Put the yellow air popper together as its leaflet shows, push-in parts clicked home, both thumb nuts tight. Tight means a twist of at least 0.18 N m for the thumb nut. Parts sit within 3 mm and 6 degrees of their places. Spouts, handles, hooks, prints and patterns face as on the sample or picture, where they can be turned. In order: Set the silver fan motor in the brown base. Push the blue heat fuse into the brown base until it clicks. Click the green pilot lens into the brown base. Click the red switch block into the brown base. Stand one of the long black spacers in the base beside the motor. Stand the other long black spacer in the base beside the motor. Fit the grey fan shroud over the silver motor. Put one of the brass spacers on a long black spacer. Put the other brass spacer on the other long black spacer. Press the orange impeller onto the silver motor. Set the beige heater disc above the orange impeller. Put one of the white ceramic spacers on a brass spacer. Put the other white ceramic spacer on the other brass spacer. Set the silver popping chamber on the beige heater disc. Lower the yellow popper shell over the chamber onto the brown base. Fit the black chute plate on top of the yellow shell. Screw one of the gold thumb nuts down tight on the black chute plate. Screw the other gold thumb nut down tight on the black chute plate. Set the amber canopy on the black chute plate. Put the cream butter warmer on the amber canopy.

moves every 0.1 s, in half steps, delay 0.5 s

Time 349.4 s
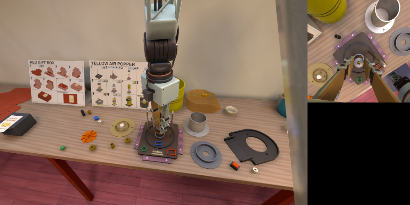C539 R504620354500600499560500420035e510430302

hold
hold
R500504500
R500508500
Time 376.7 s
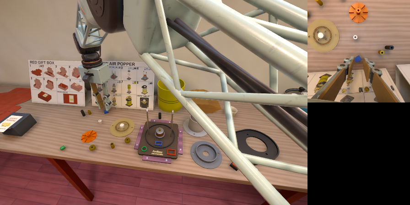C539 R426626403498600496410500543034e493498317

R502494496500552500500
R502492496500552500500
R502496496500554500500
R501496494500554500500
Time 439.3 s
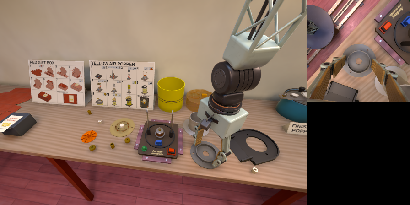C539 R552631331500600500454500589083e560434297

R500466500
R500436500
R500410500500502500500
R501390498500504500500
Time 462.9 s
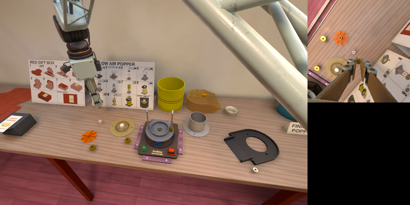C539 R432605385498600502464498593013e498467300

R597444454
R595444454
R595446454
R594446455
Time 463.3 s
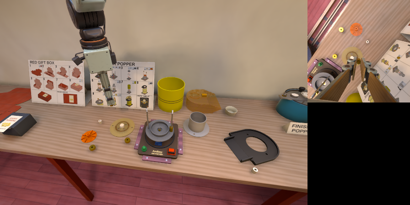C539 R455592374498600502464498593013e512448291

R587452460
R575462465
R553482476
R530502487
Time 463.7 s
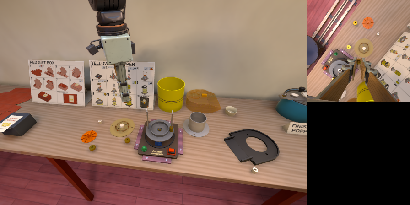C539 R476581363498600502464498593013e527432280

R511514497
R502508501
hold
hold
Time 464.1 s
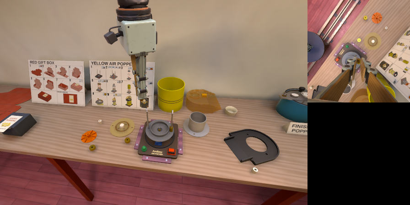C539 R489574357498600501464498593013e538422271

hold
R500516500
R500532500
R499542502
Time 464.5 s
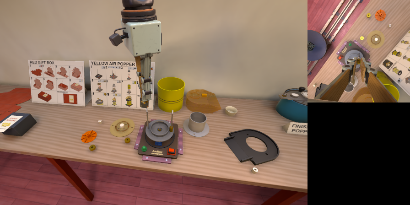C539 R491576356500600500464500593013e538423272

R500536500
R500526500502500501500
R500516500
R500508500
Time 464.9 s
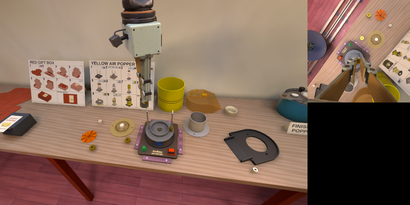C539 R491579356500600500464500593013e537424274

hold
hold
hold
R500508500
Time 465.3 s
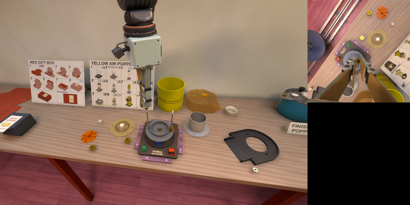C539 R491585356500600500464500593013e535426276

R502514501
R502518501
R500514500
R500512500
R500508500
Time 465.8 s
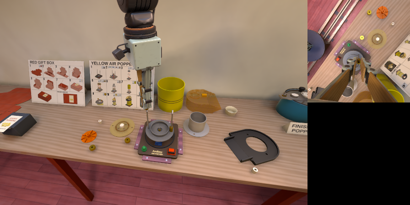C539 R491586356500600500464500593013e535426277

hold
hold
hold
R500516500
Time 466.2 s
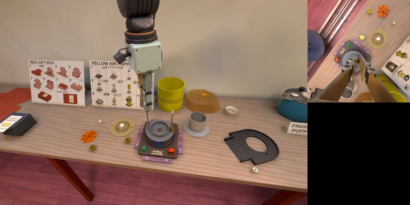C539 R491589357500600500464500593013e534428278

R500536500
R500558500
R500568500
R500574500
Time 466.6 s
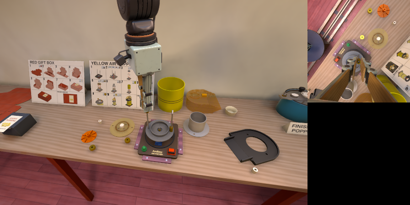C539 R491590357500600500464500593013e534428278

R500572500
R500558500
R500542500
R501526498
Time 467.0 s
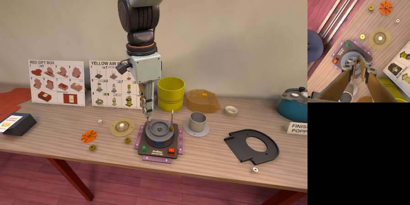C539 R491603357500600500464500593013e531433284

R500518500
R500510500
hold
hold
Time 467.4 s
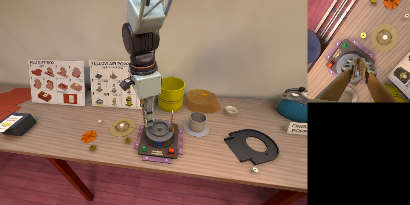C539 R491614357500600500464500593013e528439290

R500502500500500500511
hold
hold
hold
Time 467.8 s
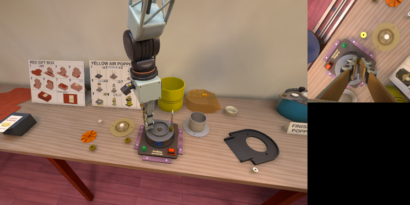C539 R491616357500600500464500593013e527440291

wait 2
R498492499
R498478499
R483460493
R457444484
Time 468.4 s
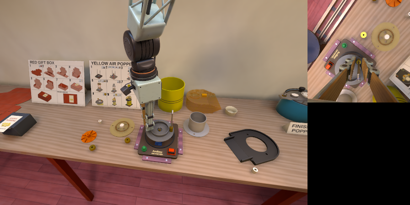C539 R491616357500600500464500593024e527440291

R427448479500500500508
R406468481
R391494491
R385510499
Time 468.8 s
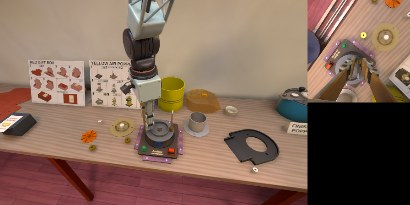C539 R490612356500600500464500593024e528438289

R387522507
R388530510
R387532512
R389532513
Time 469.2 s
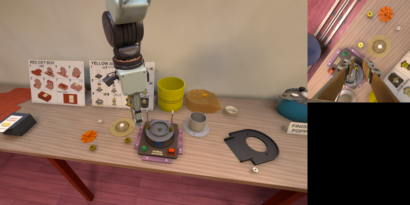C539 R471604352500600501464500593032e519437283

R389532513
R393532513
R403534512
R422534510
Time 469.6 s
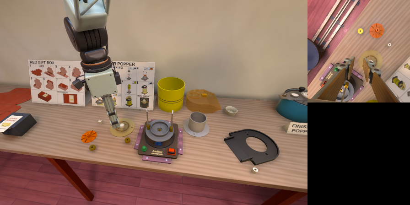C539 R447609354502600500464501593032e504448286

R446532507
R472528505
R492520502
hold
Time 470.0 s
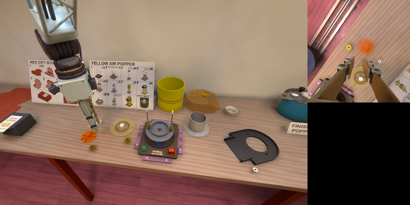C539 R427614356502600499464501593032e490462288

hold
hold
hold
R500512500
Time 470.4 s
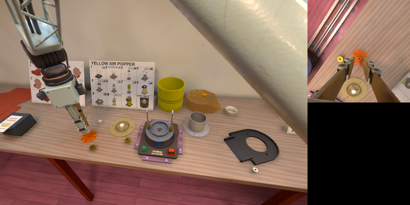C539 R417621358501600500464501593032e485469290

R498524499
R498534499
R500534500
R500528500
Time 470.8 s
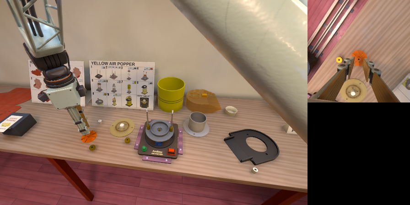C539 R417621358500600500464500593032e485468290

R500520500500500500468
R500508500
hold
R500500500
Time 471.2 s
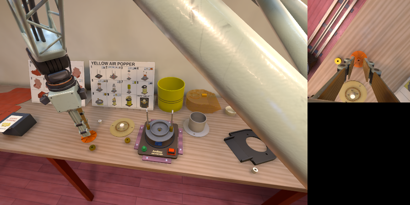C539 R417627357500600500464500593032e484471291

hold
hold
R500498500
R503484499
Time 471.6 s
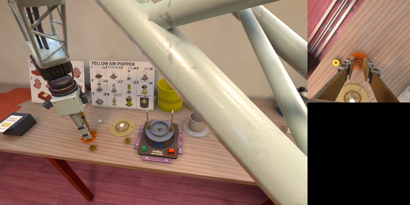C539 R417630358500600500464500593015e483473292

R511466497
R542450489
R577448480
R603452473
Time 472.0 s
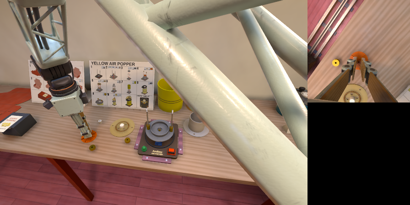C539 R417630358500600500464500593014e483473292

R613462472
R616468469
R617468468
R617468468
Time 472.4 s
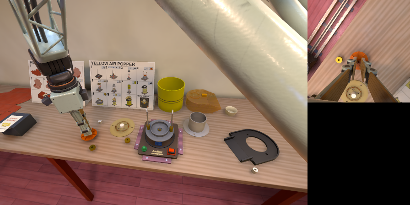C539 R423623356500600501463499593014e490462288

R616468469
R616468469
R616468469
R618472475
